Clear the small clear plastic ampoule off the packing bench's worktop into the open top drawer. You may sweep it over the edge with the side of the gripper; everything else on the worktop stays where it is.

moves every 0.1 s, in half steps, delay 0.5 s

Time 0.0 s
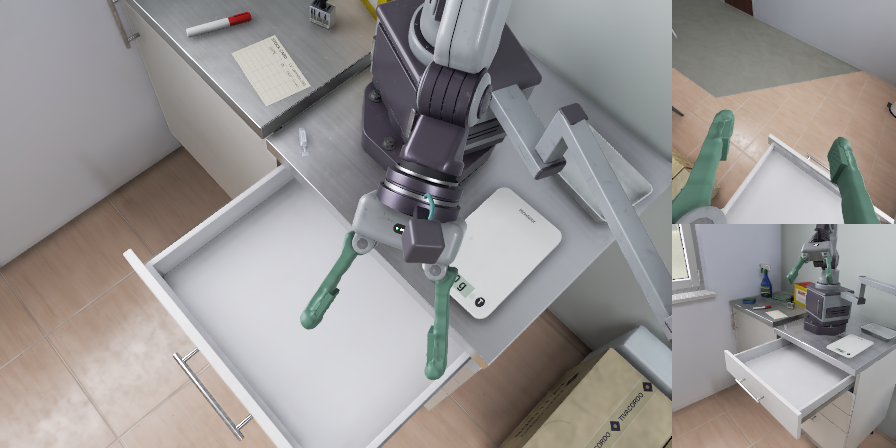C565 R512631281475562426408510539100

hold
R493504507502500500500
R481510515506500503500
R464520532511500506500
R448530547517500509500
R440536562523500510500
R434542573524500511500
R434544581527500509500
R437546586527500509489
R438546590527500507500
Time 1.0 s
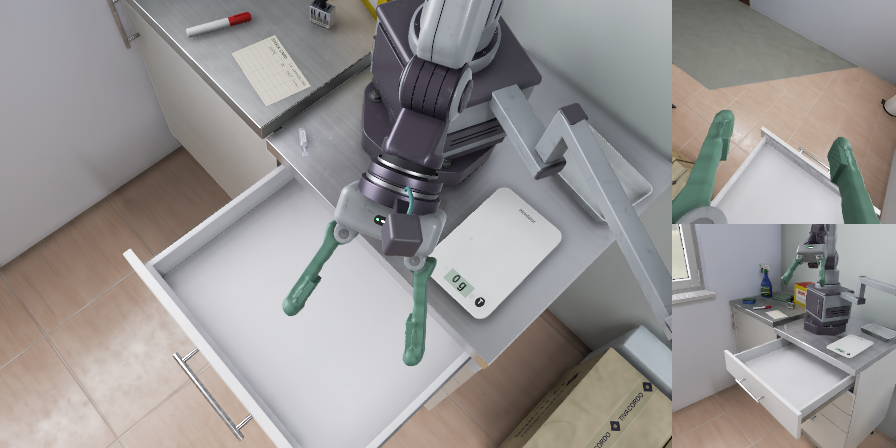C565 R506634286473566430408504539100

R444546591527500507479
R450548594528498505500
R454548595528496503484
R457548600528494501500
R463548599527494499484
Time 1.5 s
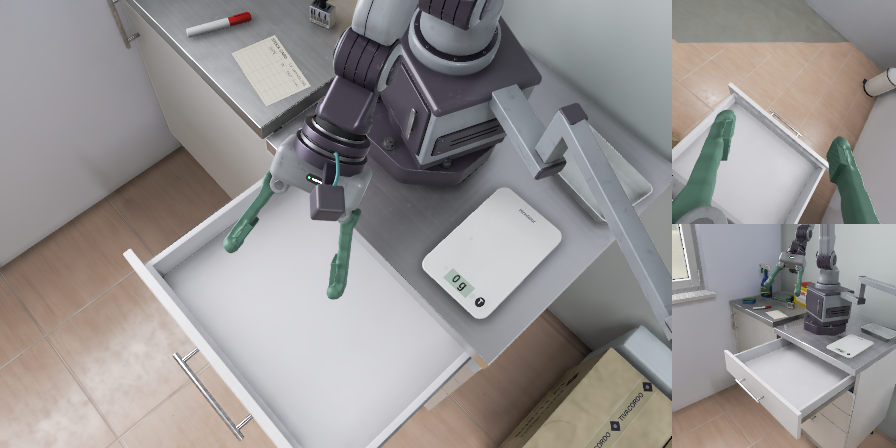C565 R490646306467577446408487538092

R470550598525492497500
R475552599525490495490
R484554599524490490500
R488556595523488488500
R497558595519486487500
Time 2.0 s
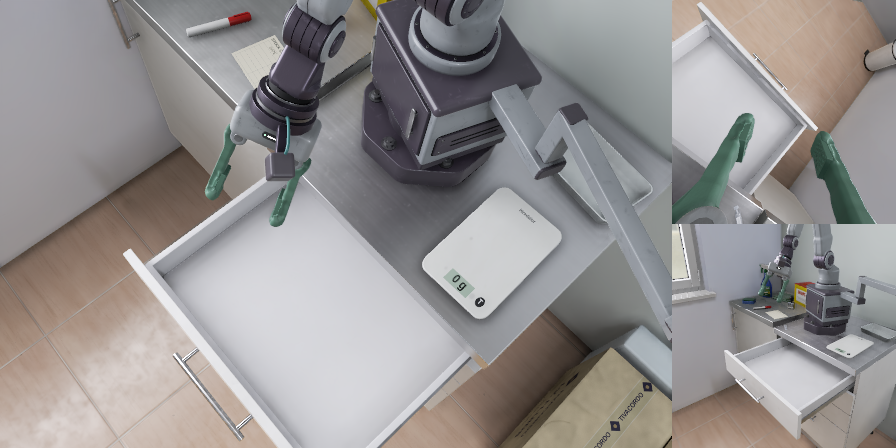C565 R478659332466588466407476529060

R505560593515486484500
R512562590510484481500
R521564585506482481500
R532566579500482480500
R545568574494482479500
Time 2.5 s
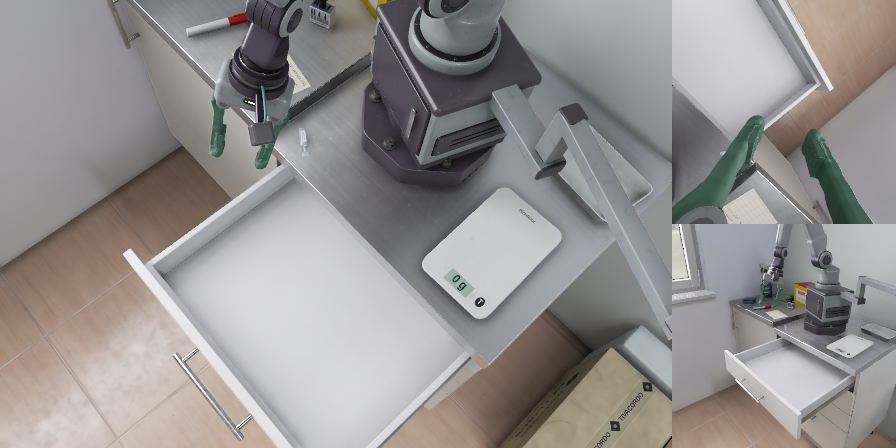C565 R473674358477596482403479514043

R552566559487484483500
R557562545482486488500
R551552530479488492500
R540540516480492496500
R527530507486494501500
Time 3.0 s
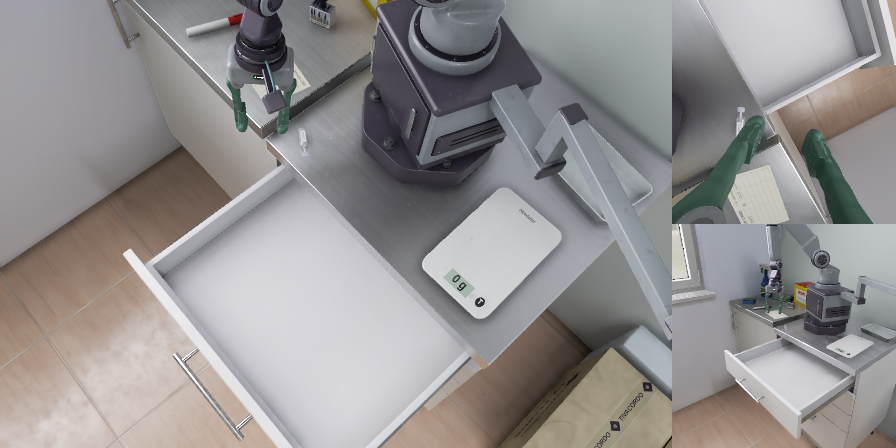C565 R480692382497599483400497497043

R516520503491496502500
R508510501
hold
hold
hold
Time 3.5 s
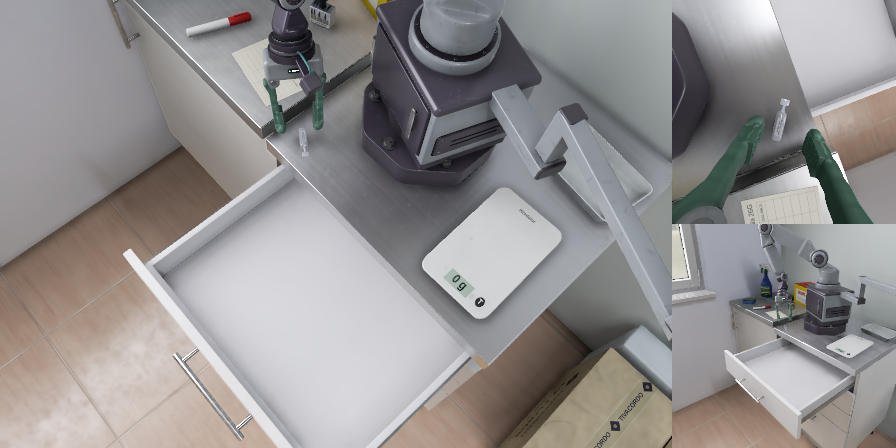C565 R493706391508594466401503486043

R498502500
R498508500500500500490
R498510500
R498512500
R498512498
R498510498
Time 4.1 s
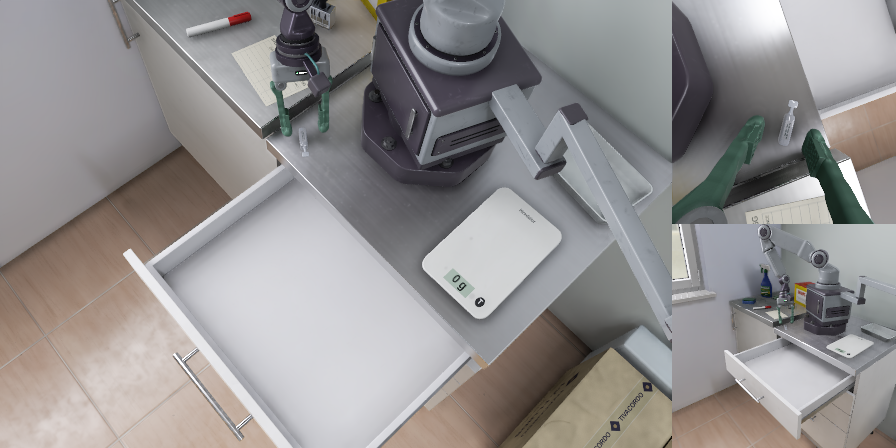C565 R494709391508593464401502485043

R500510500
R500512500
R500512500
R500510500
R500500500
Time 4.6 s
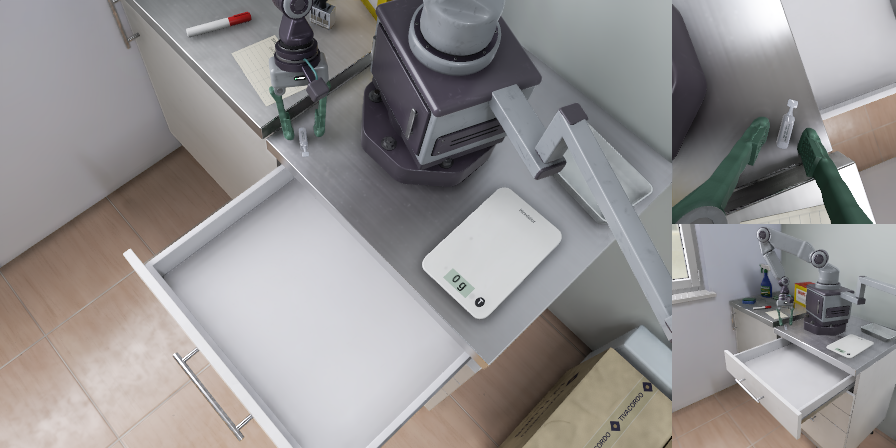C565 R494711390508593464401502485033

hold
hold
hold
hold
hold
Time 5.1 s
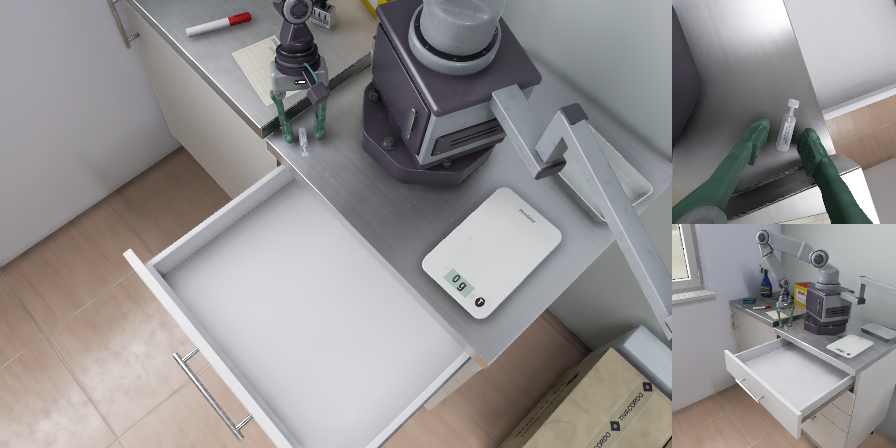C565 R494713390507593464401502485033

R500500500500500500476
hold
hold
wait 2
R499490494
R495480483500502500500
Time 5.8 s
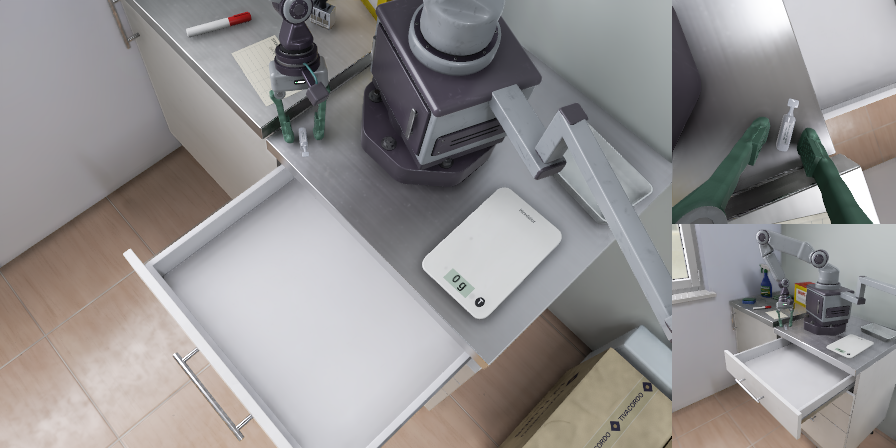C565 R494713390507593464401502485033

R487472461500502502500
R479466435499502504500
R473476414499504506500
R470490399497506508500
R469508395494508509500
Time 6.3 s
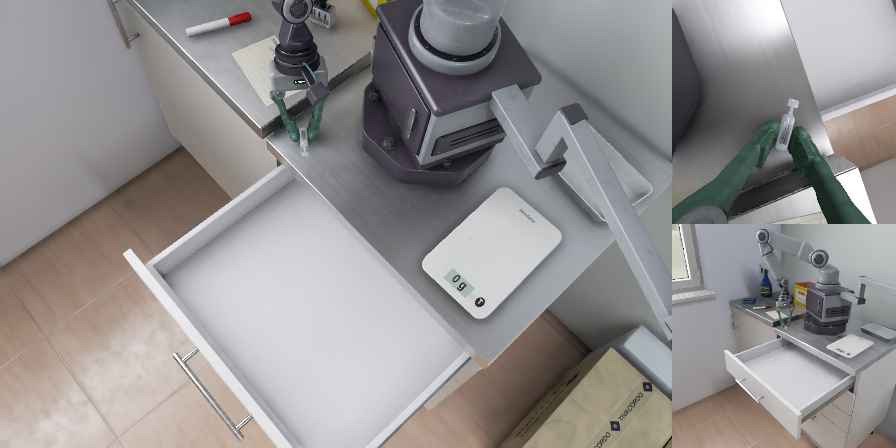C565 R494713390507593464401502485012

R470524397494508509500
R471544403497510508500
R473560414499512506500
R477578429501512506500
R480588445503512505500
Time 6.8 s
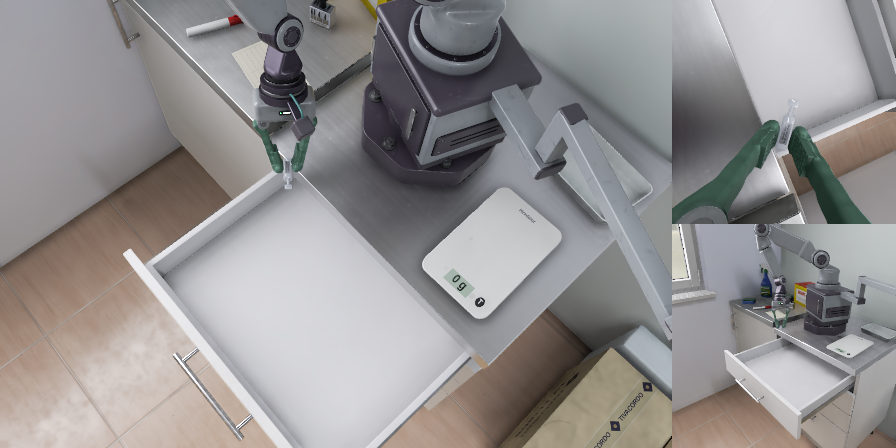C565 R487707368501593464401497489012

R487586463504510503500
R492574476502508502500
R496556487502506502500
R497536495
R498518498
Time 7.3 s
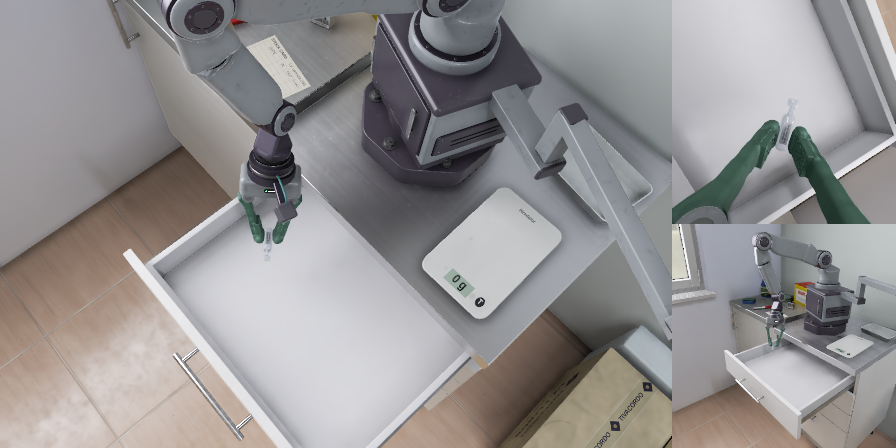C565 R480722345492593463400491498012

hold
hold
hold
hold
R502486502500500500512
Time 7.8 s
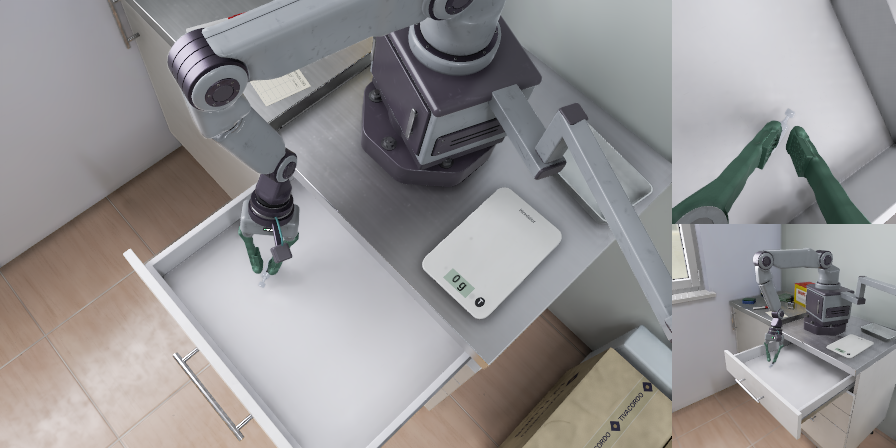C565 R478738340489593465401490504008

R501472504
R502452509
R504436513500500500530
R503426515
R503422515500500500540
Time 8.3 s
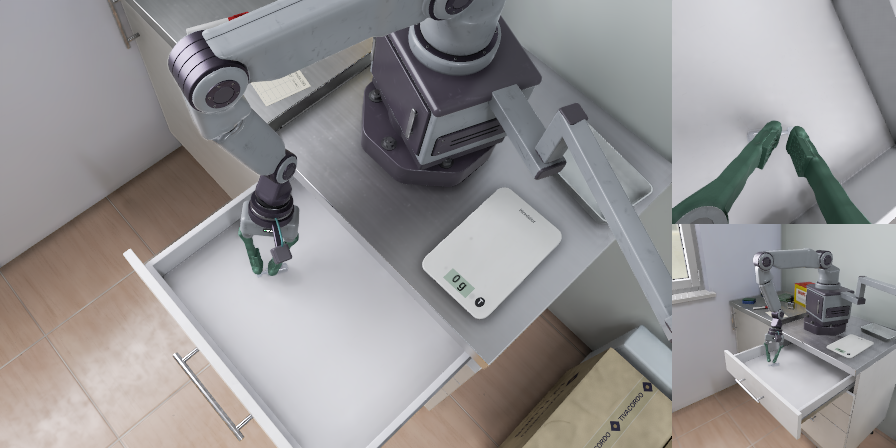C565 R478738340489593465401490504008

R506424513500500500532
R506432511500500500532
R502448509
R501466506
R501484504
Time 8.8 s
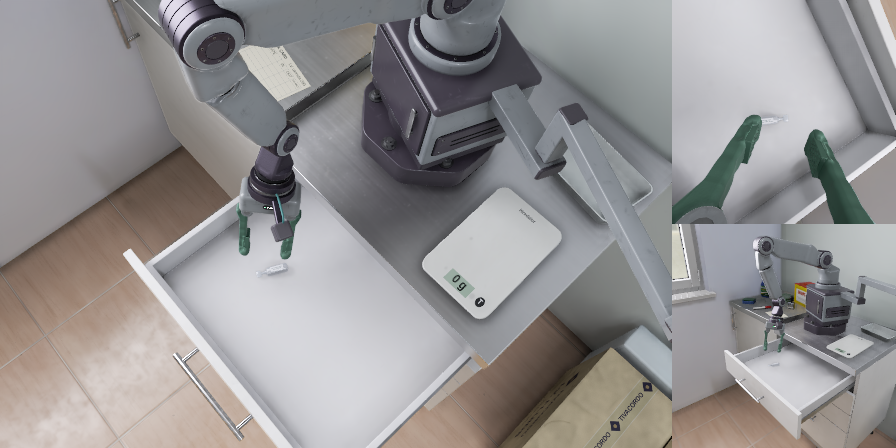C565 R479724343489593465401490504049

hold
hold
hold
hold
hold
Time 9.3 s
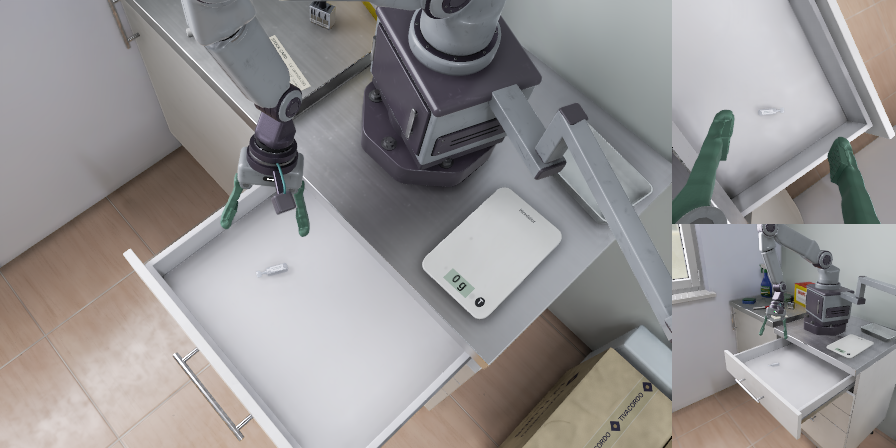C565 R480707346489593466401489504100

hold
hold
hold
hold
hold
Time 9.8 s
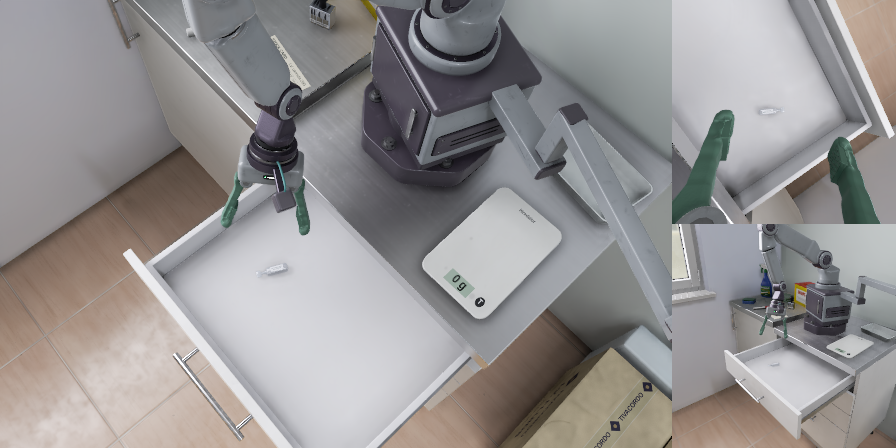C565 R480707346489593466401489504100

hold
hold
hold
hold
hold
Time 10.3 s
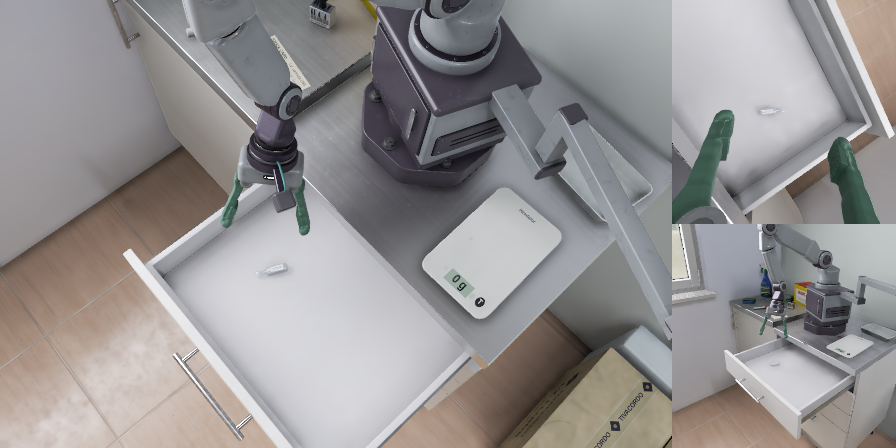C565 R480707346489593465401489504100

done
